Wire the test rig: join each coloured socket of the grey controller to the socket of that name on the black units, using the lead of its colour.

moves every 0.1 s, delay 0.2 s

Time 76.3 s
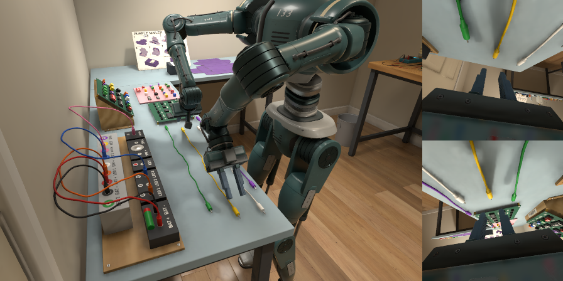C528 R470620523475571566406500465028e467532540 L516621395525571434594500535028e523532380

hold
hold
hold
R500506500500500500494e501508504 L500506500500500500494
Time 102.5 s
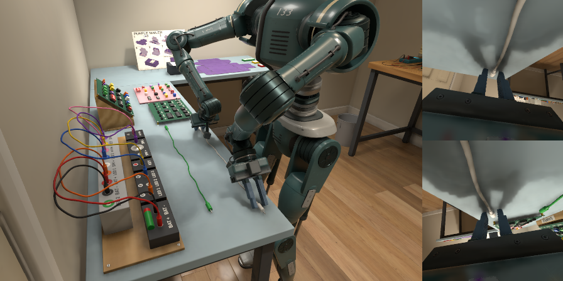C528 R487632527475570567406500465022e470547538 L533633399524571434594500534022e527545379

R500502500499500499478 L500501500500500500478
hold
hold
hold
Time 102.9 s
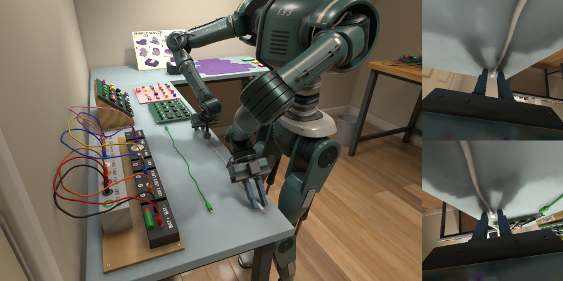C528 R487632526475570567406500465017e470547538 L533633399524571433594501534018e527546379

hold
hold
R501493501 L500492500
R499482499 L497481499501499500500
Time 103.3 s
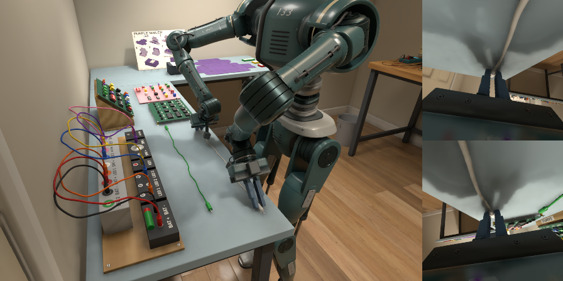C528 R487632526475570566406500465011e470547538 L533634399524571433594501534011e527546379

R492470496497502500500 L489469497502497502500
R486463493493504500500 L482462494504496504500
R480459490487508499500 L473459492508493507500
R476459488482512498500e503459544 L466459490512490511500
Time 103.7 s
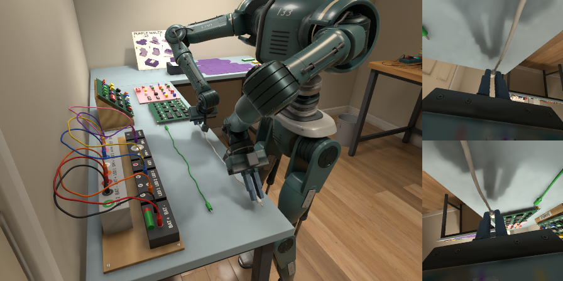C528 R485623525476573564406499466011e468541541 L530624398524573436593501537011e528540376

R473461486479514498500 L461461489514488513500
R472464484478514499500 L458464490514488513500
R472467482478514499500 L454467492514488513500e521479488
R471469480478514499500 L452469494514487514500e515483493
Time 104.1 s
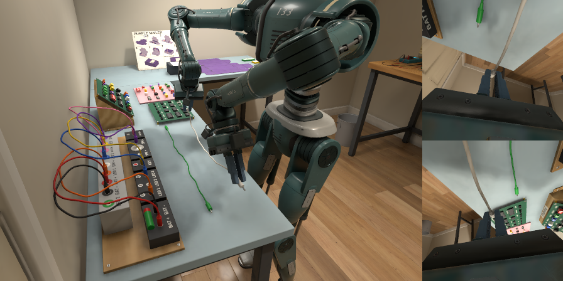C528 R475606520488589544401494485011e470525559 L515606394519587454586508551011e539524365

R471472477478514498500 L450472496514487514500
R472474475478513498500 L449475499514488514500
R474477472478513499500 L447477502513488514500
R475479470477514499500 L446480506513488514500
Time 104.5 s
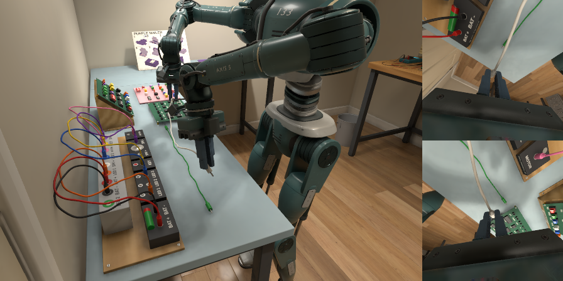C528 R463593511496599514400495507011e476519573 L494592392507597477573510568011e546517361

R477482468477514499500e504500507 L446483511514488514500
R478484466478514498500 L446485514514488514500
R481486463478513498500 L446487517514488514500e482503511
R483489462478513499500 L447490521514488514500
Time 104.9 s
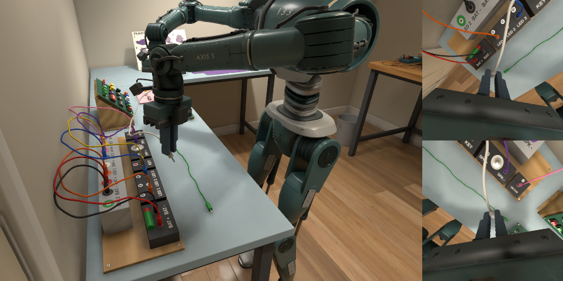C528 R452584497497598481404503528011e479519578 L470583396490599498557508582011e543517362

R485491461477514499500 L448491525514488514500
R487493460478513499500 L449494528514488514500
R488495459481511502500 L448498532512490515500
R489498458485509505500e491505483 L448500534509492515500e477512521
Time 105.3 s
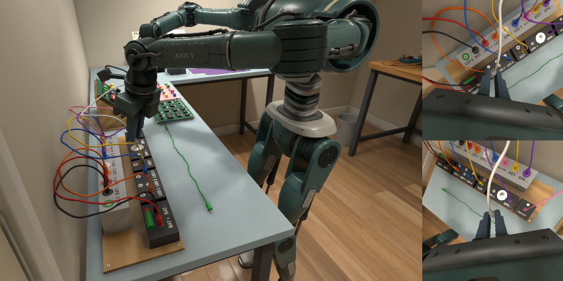C528 R445579480493587451412517543011e478522577 L448578406469594516541498591011e535520368

R492500459491504509500e488500477 L452502535506496514500e475508524
R495504464497501511500 L458504533502499513500
R497515474500500510500 L471513526500500511500
R498528484501500510500 L482521518500500510500
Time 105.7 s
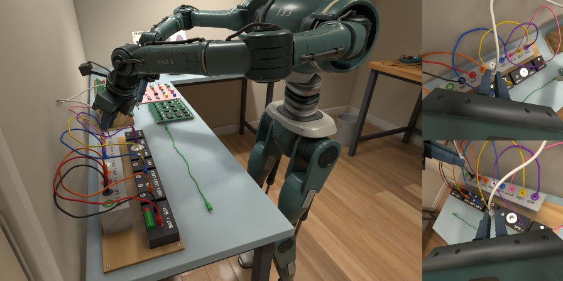C528 R440578463480575437414518549011e474525570 L426578420449583523533494594011e525525377

R499544493501500510500 L491532509500500510500
R500554498501500509500 L497539504501500510500
R501553501501500507500 L500538501501500507500
R500544501 L500532501
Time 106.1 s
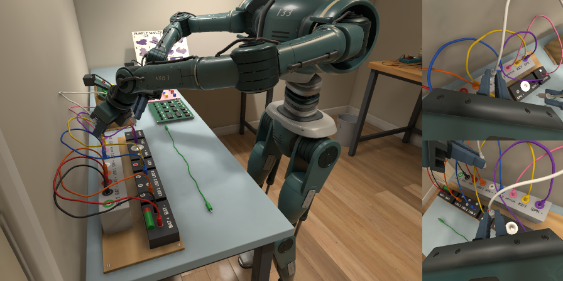C528 R439589457470573438413506549011e471531562 L419586426438575523533498594011e521531383

R500532501e503517495 L500523501500500501500e498510505
R500523501e502510497 L501517501
R500514501 L501510499
R500509500 L500506500
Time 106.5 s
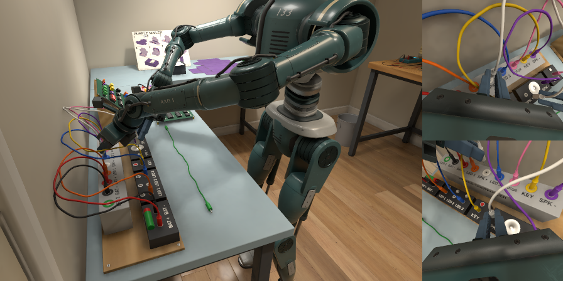C528 R439609457465571439413500549011e472543559 L419600427434571524534499594011e522539384

R500504500 L500503500
R501502500
L500501500
R500500500
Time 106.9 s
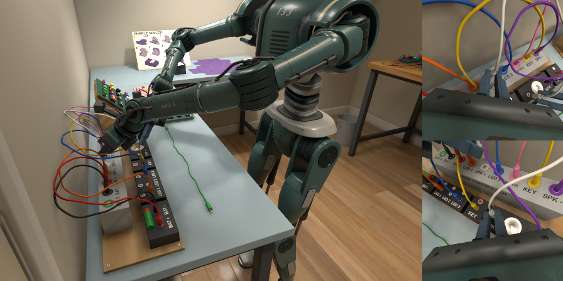C528 R439613457465571439413500549011e473546558 L419603426434571524533499594011e521541385

hold
hold
R499502501 L500502499
R498505503 L500504499
R499507503 L499506499
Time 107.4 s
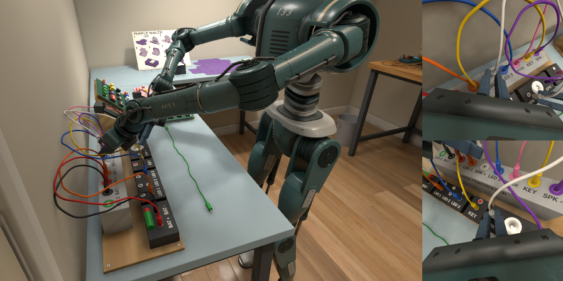C528 R439613457465571439413500549011e473546558 L419603426434571524533499594011e521541385

R499506502 L499506500
R500505500 L500505500
R500505500 L500504500
R500505500 L500504500
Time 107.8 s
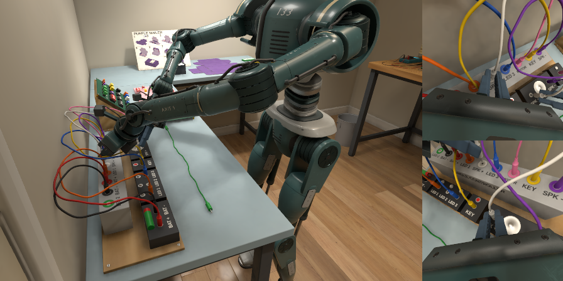C528 R438616458465571439413500549011e473547559 L419606426434571524533499594011e521542385

R500505500 L500505500
R500508500 L500509500
R500512500 L501513500
R501516502502500499500 L502520499499500498500
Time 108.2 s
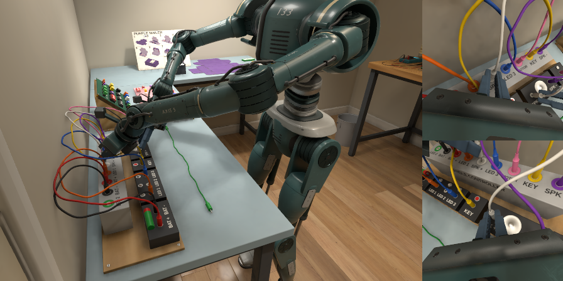C528 R438617458465571439413500549011e474548558 L419607426433571524533499594011e521543386

R502519503504499498500 L503525499498500495500
R502521504505500497500 L503521499498500495500
R503520505 L504519499498500495500
R503521505505500496500 L504520498
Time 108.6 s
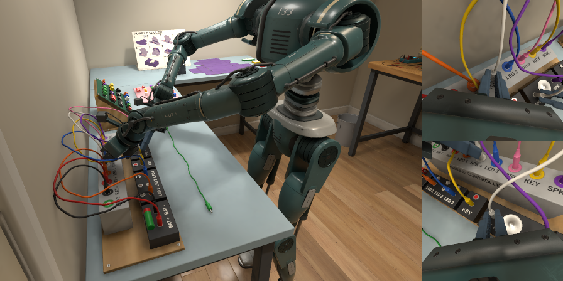C528 R438620458465571439413499549011e474550557 L419610426433571524533500594011e521545387

R502520505505500496500 L504519499
R502514503503500497500 L502513499500500496500
R501508502502501498500 L501507500500500498500
R500504501501501499500 L500503500500500499500
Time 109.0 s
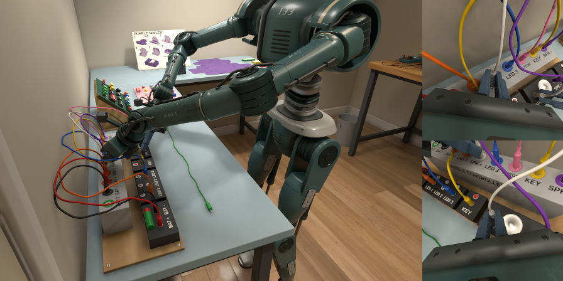C528 R438620458465571438413499549011e474550557 L419610426433571523533500594011e521546387

R500501500 L499501500500500500500
L499500500
hold
R500501500500500500500
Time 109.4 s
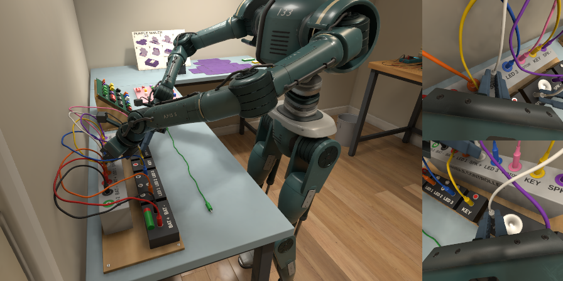C528 R438620458465571438413500549011e474550558 L419610426433571524534500594011e521546386

hold
hold
R500501500500500500511 L499500500500500500511
hold
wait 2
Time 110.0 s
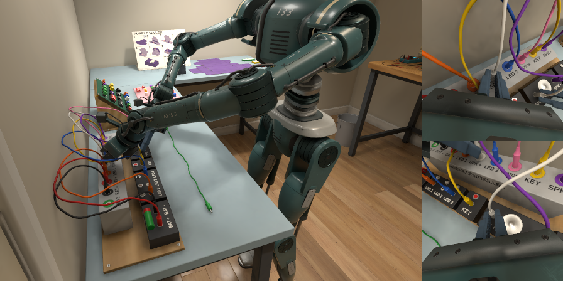C528 R438620458465571439413500549015e474550558 L419610426433571524534500594012e521545386

hold
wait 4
R502494503 L503491499e500492495
R504488507 L505480498e503484489
R505480511502499500500 L506466498499501499500e503477487
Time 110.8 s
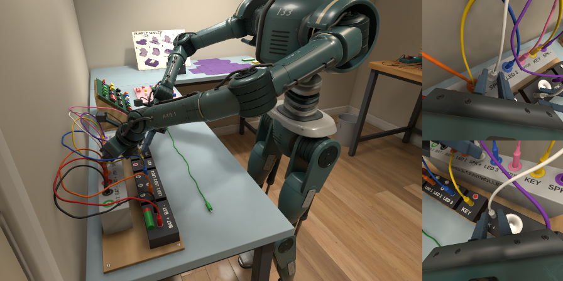C528 R438620458465571439413500549022e474551558 L419610426433571524534500594022e521545387

R506474513505497499500e495471511 L505457498497502496500
R506472517511495499500e492460505 L504451497492505492500
R506476521517493499500 L505452498488508488500
R505484522518492499500 L510459498488508487500
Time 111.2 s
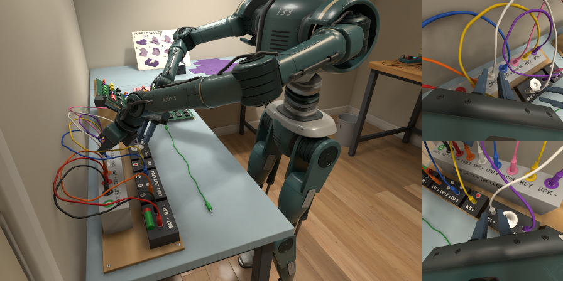C528 R441612462466573440412498548022e474543563 L421597425435573523535501594022e522536382

R505492523517493498500 L518471496489507487500
R505497526518493498500 L528487491488508487500
R505499529519492499506 L536500489487508486506
R505502532521491499500 L542512487485509484500
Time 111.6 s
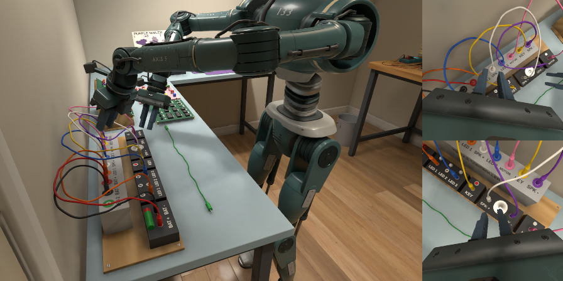C528 R443605472473586457408489537022e472529563 L426579424452586515545510588022e520523383

R504503534523490498500 L545519487483510483500e503489498
R504503535525490498500 L545522486483510483500
R505503536525490498500 L545523486483510482500
R505503535524490499500e497489488 L545523487483510482500
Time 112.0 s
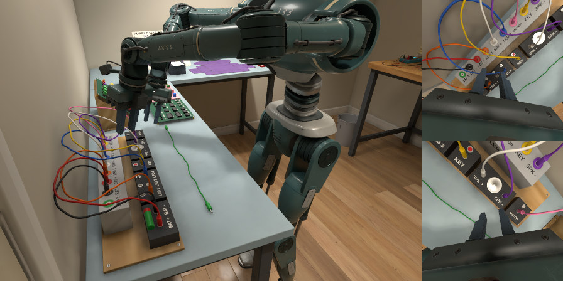C528 R446605486479596483403483520028e471522562 L443583418473596499560517578028e522517381

R505503535524490499500e497488486 L545522488483511482500
R506503535524490498500e497495487 L545522488483511482500
R505504534525490498500e497505491 L545522488484510482500
R505506534525490499500e497511491 L544522488484510482500
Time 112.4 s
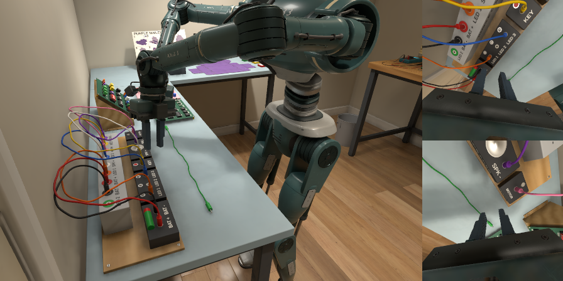C528 R448606499482598511402482501028e470517557 L460591413494598479574519565028e522516382

R505508534524490499500e497516491 L544523488483510482500e490508513
R504511533524490499500e497519491 L542525488483510482500
R503515530523490499500 L539527488484510484500
R502520524518492499500e499524490 L532531489488507487500
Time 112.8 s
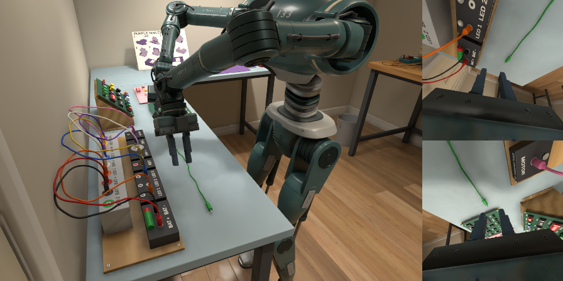C528 R450609516480586547403489478028e469522554 L482603407515586452588510546028e519519386

R500520516511495499500e500520494 L522529490492504492500
R500518511505498499500 L512525493496502496500
R499514505502499500500 L506520496e502520499
R500509502 L502513498e504516496
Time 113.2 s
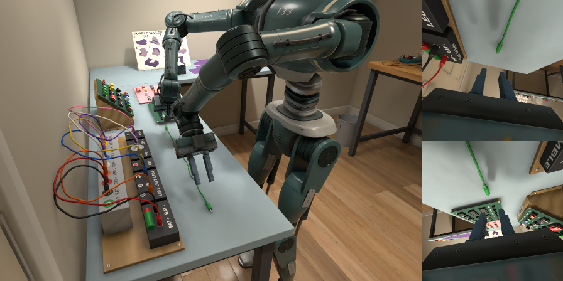C528 R451615526475573564406498466028e468530549 L495614402524572435593502536028e515527391

R500505501e501508503 L501508498e504510496
L500503499e503505496
Le501503499
hold
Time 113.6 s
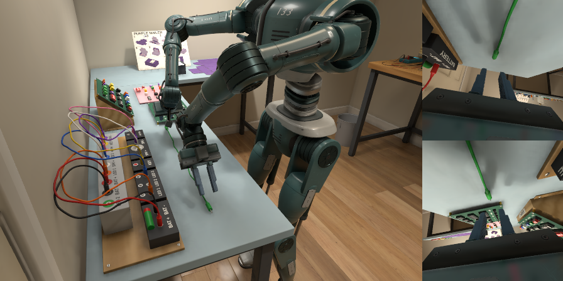C528 R451621528474570566407500464028e468534549 L497622400525570433594500535028e516534391

hold
hold
hold
R501507499500501500494 L499506500501501500494
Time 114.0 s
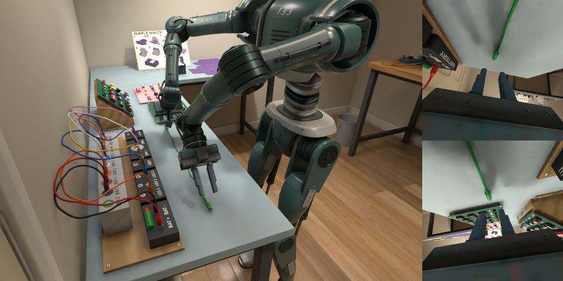C528 R451621528474571566407500464028e468534549 L497622400525570433594500535028e517535390

R502513498 L499513500
R502516498 L499516500
R501515498 L499515500
R500514499 L500513500
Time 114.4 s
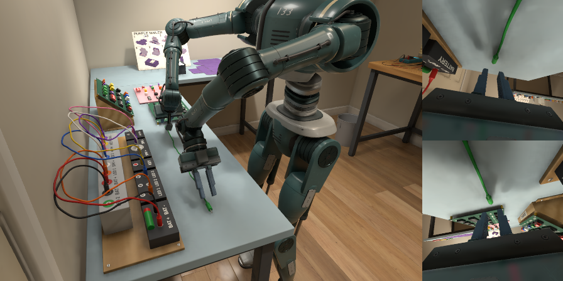C528 R451624528475571566406500465022e468536548 L497625400524571434594500534022e517536391

R501512500e502512500 L500512500e502512501
R500509501e503512503 L500510500e503512499
R500508501e503510503 L500508500e504510498
R500507500e502507500 L500507500
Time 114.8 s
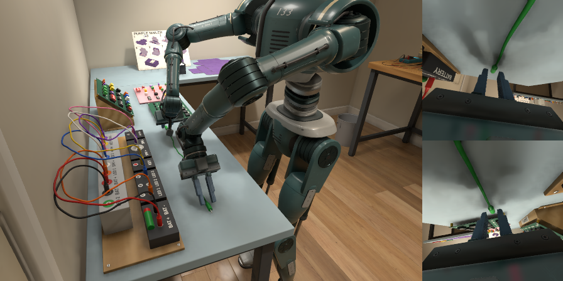C528 R451630527475571566406500465022e469541546 L497631400524571434594500534022e517541392

R500506500 L500507500
R500504499
hold
hold
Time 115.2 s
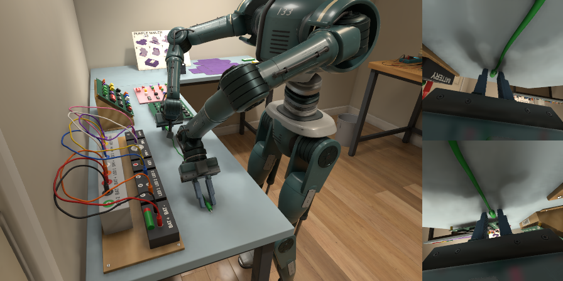C528 R451632528475570566406499465022e470544547 L497633400524570433594500534022e518545392

R500503500499500499478 L500504500501500500478
hold
hold
hold
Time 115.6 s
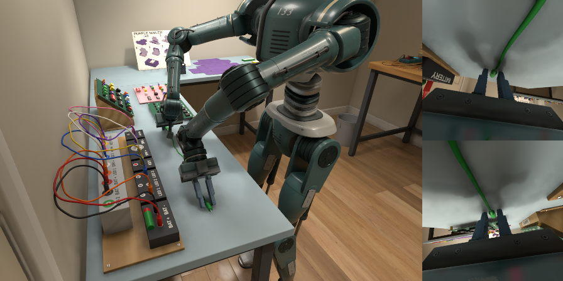C528 R451632527475571566406500465016e470544547 L496633400523570433594501534017e518545392

hold
hold
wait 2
R501493500 L503494501
R501481500499501500500 L503482502
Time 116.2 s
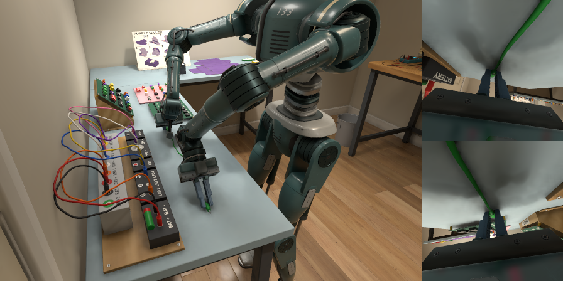C528 R451632527475571566406500465011e470544547 L496633400523570433594501534011e518545392

R501466499497503500500 L500465501503498502500
R501457498493505499500 L500456501505496504500
R500453497486508499500 L499452501509492508500
R500453496481512499500 L496452500512489511500e522463467
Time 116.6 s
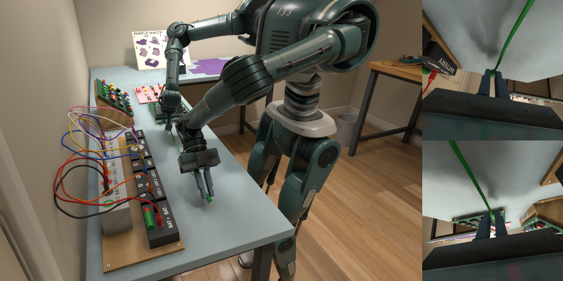C528 R452622527477573564405499467011e469539551 L497623401523573436593501536011e518539389

R499456492479514498500 L492454498514487513500
R497460488478514498500e512479533 L488459496514487513500
R495464483477514498500 L483464494514488513500
R495467478477514498500 L478467494514488513500
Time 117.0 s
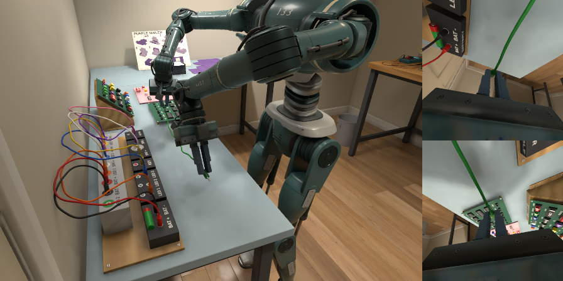C528 R452602524488589544401494485011e473528567 L494602400518587455585508551011e527524375

R495471472478514498500 L474470492514487513500
R495474466478514498500 L471474491514487514500
R496478459478514498500 L469478490514488514500
R497481453477514499500e498499496 L467481490514488514500e513499492
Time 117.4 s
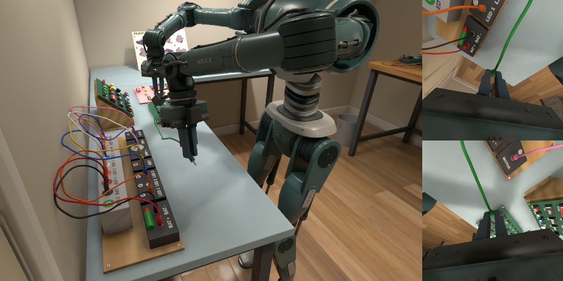C528 R450590516495598517400494506011e478522576 L486589398509596475574511566011e538518366

R498485446477514499500e495500492 L465485490515488514500e510501494
R499487440477513498500e493504487 L464488490514488514500e506504496
R502491436478513498500e491508482 L465492489514488513500e504507497
R503493434478513499500e490509480 L466494490514488513500
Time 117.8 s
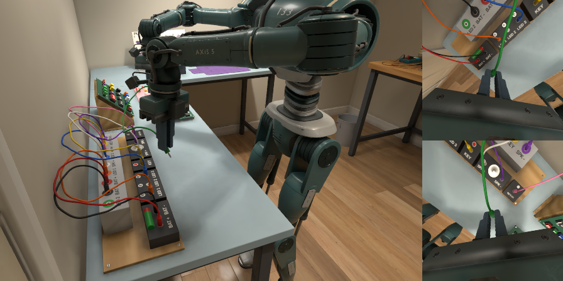C528 R449580492497598480404503529011e477522575 L470580393488599499557507582011e544518362

R505497434479513499500e490511477 L468497491513489513500e502508498
R506499435480512499500e490513473 L470500492512490513500e502512498
R506500435482510501500e490513468 L471501493511491512500e501513499
R507501436486508503500e490511461 L473502492509492512500
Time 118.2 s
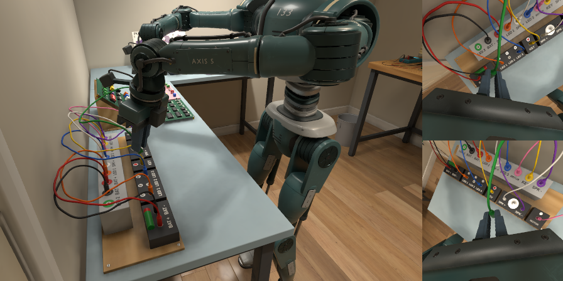C528 R450578464493587451412517544011e472526565 L455577389469594516541498591011e545521361

R508501437491505505500 L474500492506495511500
R508502438496502507500 L477501492503498510500
R508503442499500509500 L479503493501499509500
R508507448500500509500e501503449 L481505493500500509500
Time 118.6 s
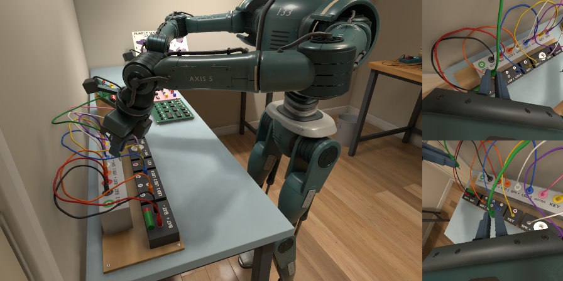C528 R452578437483576438416522549011e468530549 L444578386452585523533493594011e544526361

R506517461500500509500 L486511495500500508500
R504527474501500509500 L491518497500500508500
R501543488501500510500 L495530500501500509500
R499554497501500510500 L497537500501500509500e506520500
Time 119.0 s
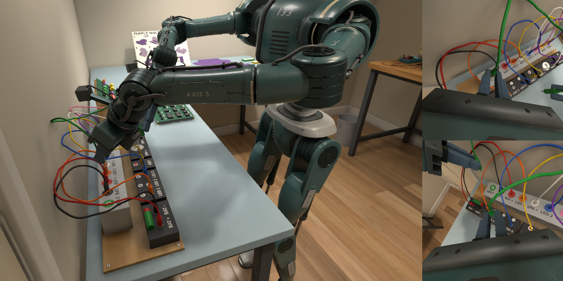C528 R455583417474574438414511550011e467533527 L436581383442578523534497594011e543531362

R500553500501499507500 L499537500500500507500
R501544501501500504500 L500531500
R501534501e507519496 L500523500500500501500
R500524501e505512497 L500516500
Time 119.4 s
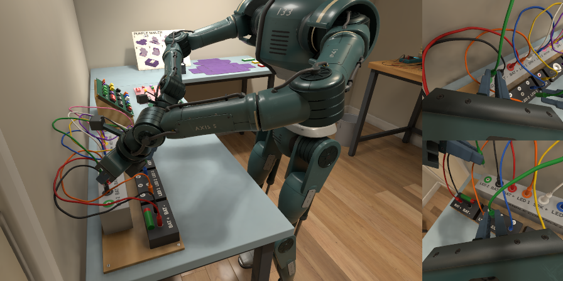C528 R454603414466571438413501549011e471545522 L435596383434571524534500594011e545539363

R500515501e503507499 L500510501
R500509501 L500506501
R500505500 L500504500
hold
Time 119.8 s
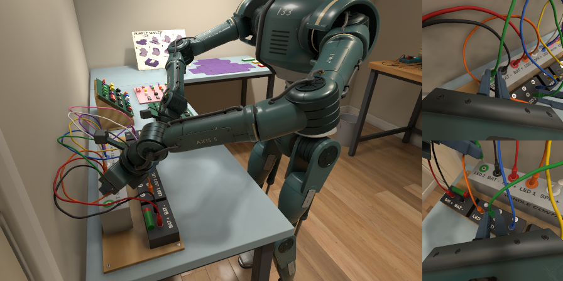C528 R454612415465571439413500550011e473551520 L435602383433571524534500594011e544543364

hold
R500500500
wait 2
R500502501 L501502499
R500504501 L501505498
R499505501 L501506498
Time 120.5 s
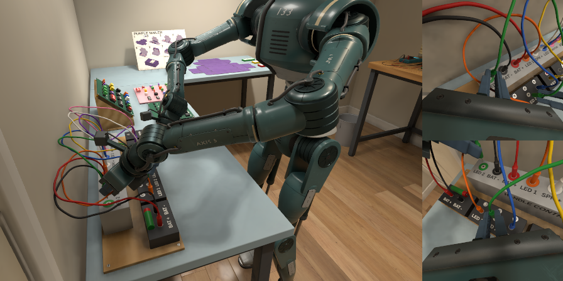C528 R454614415465571439413500550011e473552520 L435603383434571524534500594011e544544364

R499505501 L501505499
R500505501 L500505500
R500505500 L500505500
R500505500 L500505500
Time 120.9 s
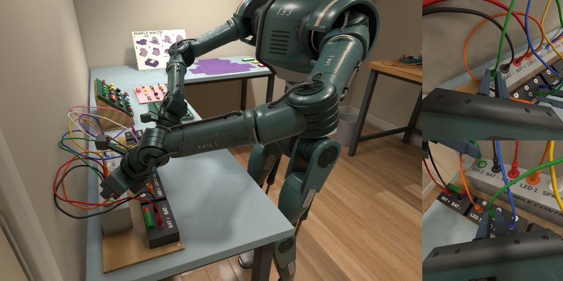C528 R454615415465571439413500550011e474553520 L436605382434571524534500594011e544545365

R500506500 L500505500
R500508500 L500507500
R500511501 L501511500
R501515502502500499500 L502515499500500498500
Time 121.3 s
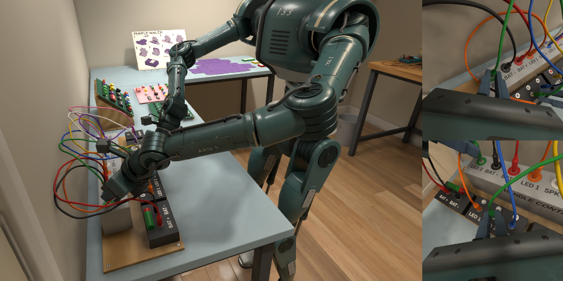C528 R454617415465571439413500550011e474554520 L435607382433571524534500594011e544546365

R502518503504500498500 L504519499499500496500
R502521504505500497500 L505520498499500495500
R503520505 L506522498499500494500
R503520505505500497500 L506520498499500494500
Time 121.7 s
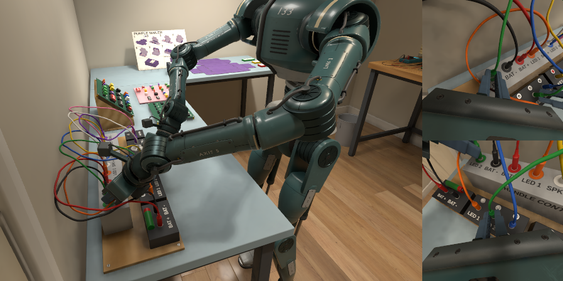C528 R454620415464570439413499550011e475556519 L435609382433570524534500594011e544548366

R502519505 L506517498
R502513504504500497500 L504512499499500496500
R501507502502500498500 L502506499500501497500
R500503501501500499500e498497500 L501502499500501498500
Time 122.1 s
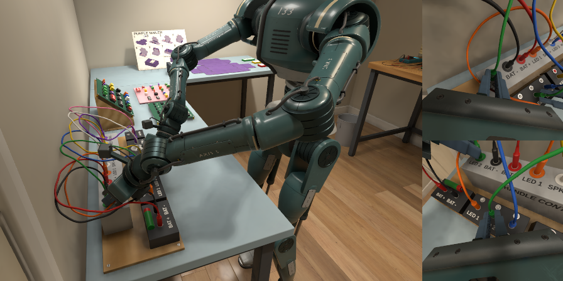C528 R454620415464570438413499549011e475556519 L435610382433570523533501594011e543549367

R500501500500500499500e498496499 L501499500500500499500e500495498
R500500500 Le500495499
L501498500501500500500
R500500500500500500500
